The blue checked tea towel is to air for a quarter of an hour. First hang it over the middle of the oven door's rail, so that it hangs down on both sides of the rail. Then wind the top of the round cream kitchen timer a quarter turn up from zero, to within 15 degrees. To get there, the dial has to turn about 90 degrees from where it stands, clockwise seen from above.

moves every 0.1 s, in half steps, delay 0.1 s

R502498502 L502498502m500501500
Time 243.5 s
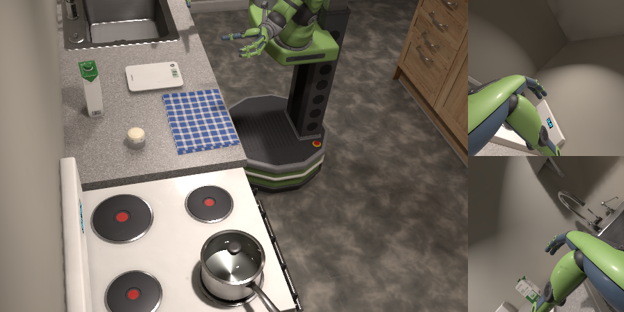C545 R449778756476498403405478524118t515472641i523610644m506610644e478705846 L510738614411508455458521588118t515527641i523390644m506390644e602674700

L500506500502500496500t500495502i500506500m500506500
L498520494506500490500t500489502i500512500m500512500
L493538488509500482500t500489502i500512500m500512500
L489556482515500475500t500491503i500512500m500512500
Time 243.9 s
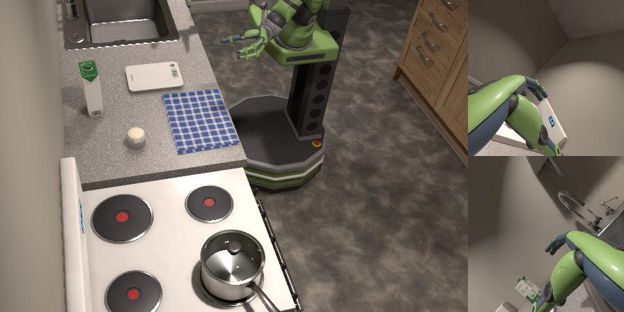C545 R449778756476498403405478524118t515472641i523610644m506610644e478705846 L509742613411514456459520589102t515518643i523400644m506400644e600675699

L485570477519502469500t500491501i500512500m500512500
L483580475520502465500t500491500i500512500m500512500
L483582471520502461500t500495498i500512500m500512500
L481584473520500461500t500498498i500512500m500512500
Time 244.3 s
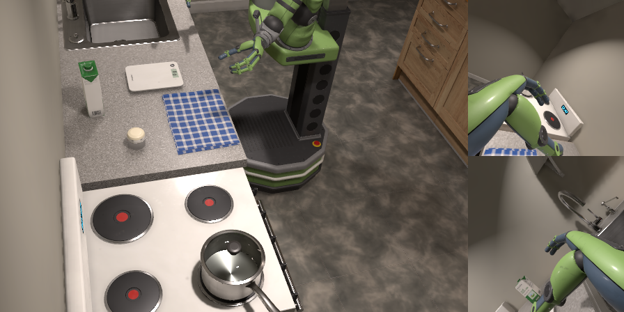C545 R449778756476498403405478524118t515472641i523610644m506610644e478705846 L507755609415534459463518591080t515508645i523413644m506413644e597675696

L481584471520500461500i500512500m500512500
L479586471522500461500t500493499i500511500m500511500
L479586471522502461500t500490502i500505500m500505500
L479586471522502461500t500488502i500504500m500504500
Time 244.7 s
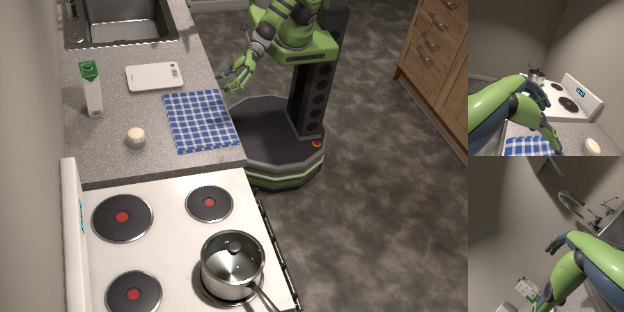C545 R449778756476498403405478524118t515472641i523610644m506610644e478705846 L503772604427558465467514593064t515507644i523428644m506427644e589677690

L479586469520500461500t500488502
L479586469520500461500t500488501
L475590471520500461500t500497501i500503500m500502500
L473596469520502463500t500488502i499509498m500505499
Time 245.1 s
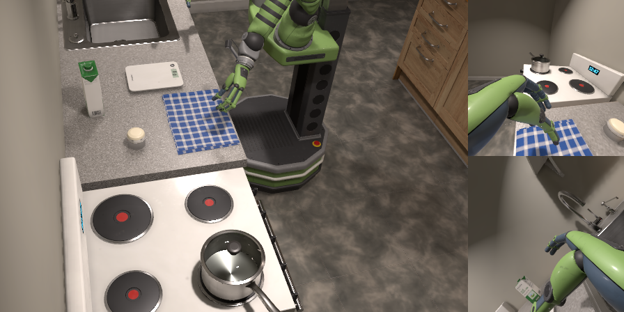C545 R449778756476498403405478524118t515472641i523610644m506610644e478705846 L500790598443578475471509595047t515492646i523430644m506430644e577681682

L469594473517502467500t500499500i500500499m500499500
L471588477513502475500t500498499i500497500m500498500
L475574485507500486500t500502499
L477562489
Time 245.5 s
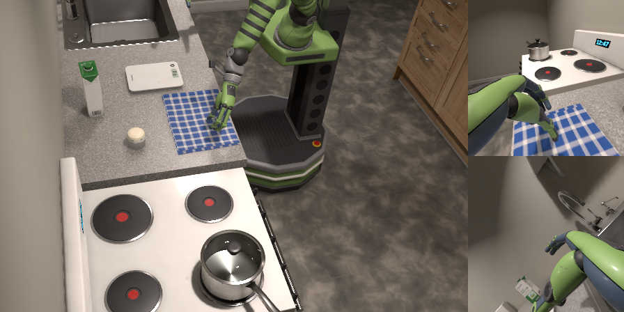C545 R449778756476498403405478524118t515472641i523610644m506610644e478705846 L495808594459590485474504596043t515489646i523431643m506430644e561689675

L482548493
L486534495
L492520498
L496508500
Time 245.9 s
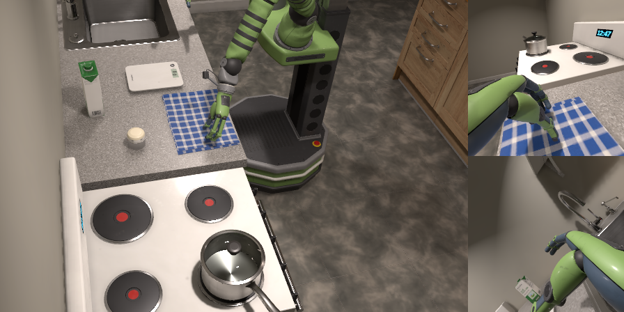C545 R449778756476498403405478524118t515472641i523610644m506610644e478705846 L491816592460591485473504596043t515488646i523430644m506430644e553696670

hold
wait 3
L502496502
L504494504
hold
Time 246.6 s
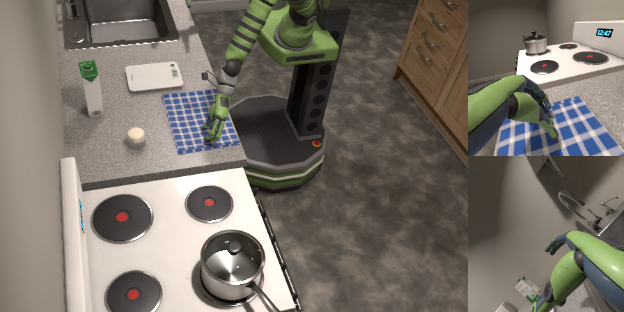C545 R449778756476498403405478524118t515472641i523610644m506610644e478705846 L491817592460590485473504596043t515488646i523430644m506430644e552697670

hold
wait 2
L500502502
L500506502
L502508502
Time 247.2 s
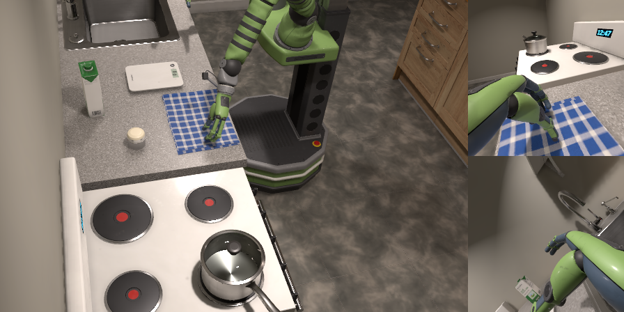C545 R449778756476498403405478524118t515472641i523610644m506610644e478705846 L491817592460590485473504596043t515488646i523430644m506430644e552697670

L502510502
L502510502
L500510502
L500510502
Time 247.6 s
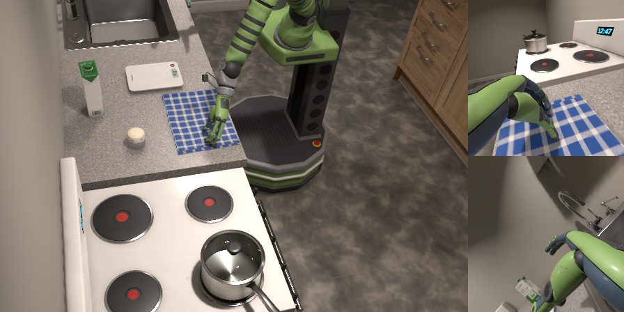C545 R449778756476498403405478524118t515472641i523610644m506610644e478705846 L491820592460590485473504596043t515488646i523430644m506430644e552698669

L502510504
L502510502
L502510502
L502510502
